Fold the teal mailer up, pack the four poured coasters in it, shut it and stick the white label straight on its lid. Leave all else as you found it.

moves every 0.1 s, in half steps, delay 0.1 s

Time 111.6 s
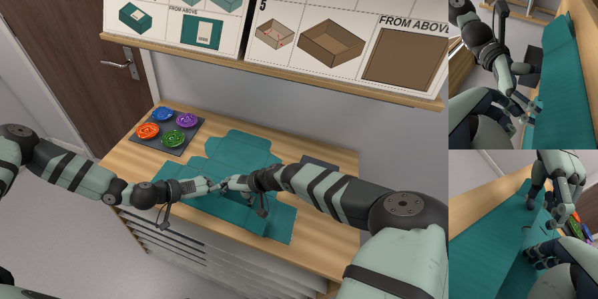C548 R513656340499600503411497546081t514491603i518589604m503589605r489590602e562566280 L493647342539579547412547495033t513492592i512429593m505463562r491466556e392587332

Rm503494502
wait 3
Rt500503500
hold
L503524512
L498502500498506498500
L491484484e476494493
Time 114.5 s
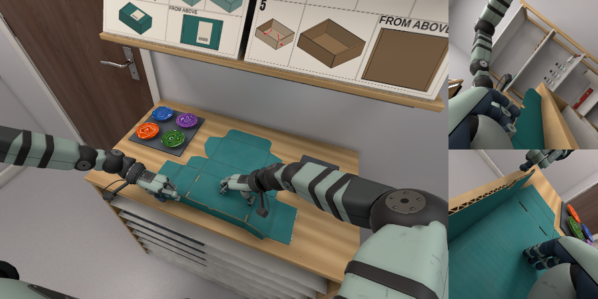C548 R513656340498600503411497545081t513491602i518589604m503589605r489590602e562566280 L466645331553582479424557531033t513492592i512429593m505463562r491466556e375575326

hold
hold
L502502502
Rm501497501
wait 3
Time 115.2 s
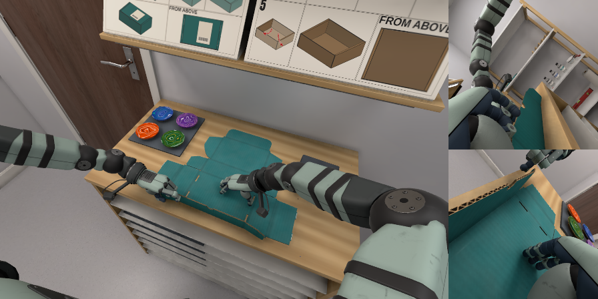C548 R513656340498600502411498545081t513491602i518589604m503590605r489590602e562566280 L466645331553582479424557531033t513492592i512429593m505463562r491466556e375576326

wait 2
Rm501497502
hold
Rm501497503
hold
Rt496503501
Rm500497502
hold
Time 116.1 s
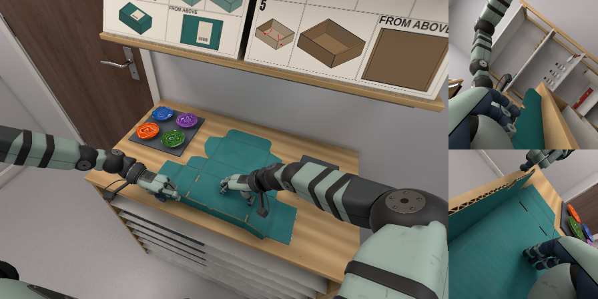C548 R513656340498600503411497545081t513491602i518589604m504589605r489590602e562566280 L466645331553582479424557531033t513492592i512429593m505463562r491466556e375576326

hold
Rt497503500
hold
Rt497504500m501499502
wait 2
Rt497503501
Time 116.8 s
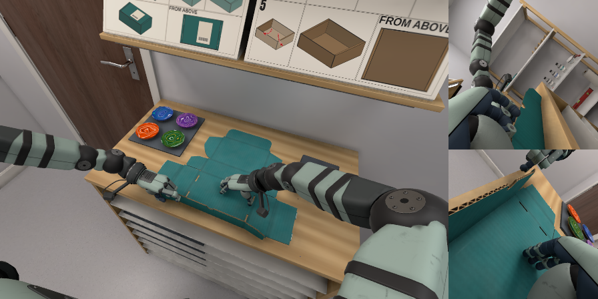C548 R513656340498600503411497545081t513492603i518589604m503590605r489590602e562566280 L466645331553582479424557531033t513492592i512429593m505463562r491466556e375576326

hold
hold
hold
Rm500499501
Rt497503500
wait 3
Rm501499501
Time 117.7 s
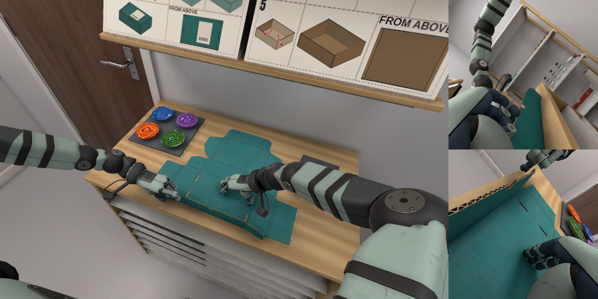C548 R513656340498600502411498545081t513492603i518589604m503589605r489590602e562566280 L466645331553582479424557531033t513492592i512429593m505463562r491466556e375576326

hold
Rt498503501
hold
Rm501500502
hold
Rt498503500m500500502
hold
Rm500500502
hold
Rm500500502
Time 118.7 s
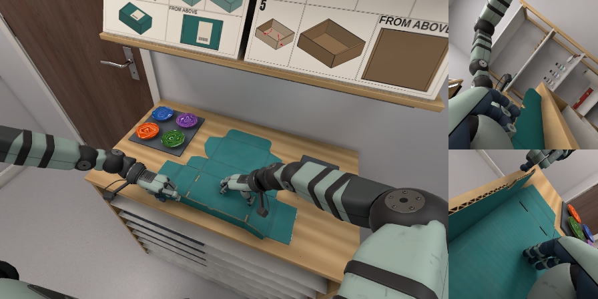C548 R513656340498600503411497545081t513492603i518589604m503590605r489590602e562566280 L466645331553582479424557531033t513492592i512429593m505463562r491466556e375576326

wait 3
Rm500500501
L504500510
L509494530
L516490547500498500500
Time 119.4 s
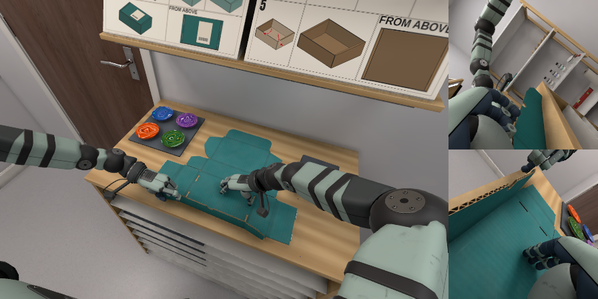C548 R513656340498600503411497545081t513492603i518589604m503590605r489590602e562566280 L467645334553582479424557531033t513492592i512429593m505463562r491466556e376576327

L525492553500498504500
L532498548502500510500
L542504538507500516500
L547508528509500518500t498500499
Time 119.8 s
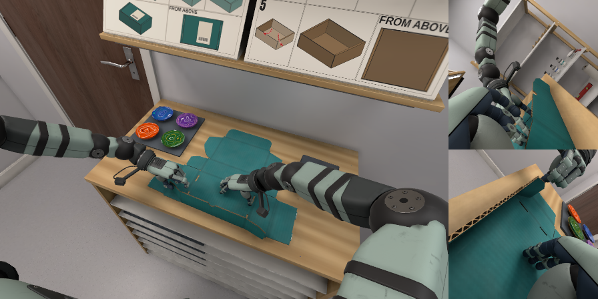C548 R513656340498600503411497545081t513492603i518589604m503590605r489590602e562566280 L473644343548586481420551532033t514492592i512429593m505463562r491466556e385574331

L551510516507500518500
L552508503505500512500
L548504492502500506500t498499500
L541502480
